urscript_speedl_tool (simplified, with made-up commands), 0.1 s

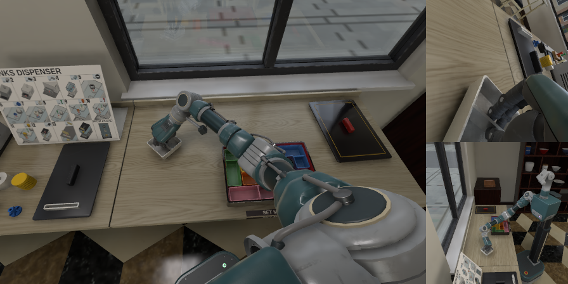R -199 667 446, -28 94 19, -70 -7 -71, 0, tips 15 38 124, 24 51 125, 6 53 125, -9 40 61, -21 39 55. Base. Head -29 56. Camera 701, 0 83 56, 100 0 0

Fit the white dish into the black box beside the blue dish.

speedl(in_tool([-0.049, 0.012, -0.139, -0.03, -0.03, 0.01]), a=5)
rq_move(255)
set_thumb([0.000, 0.000, 0.000])
set_index([0.000, 0.000, 0.000])
set_middle([0.000, 0.000, 0.000])
set_ring([0.001, 0.000, -0.015])
set_little([0.000, 0.000, 0.000])
set_base([0.000, 0.000, 0.00])
set_head([0.00, 0.00])
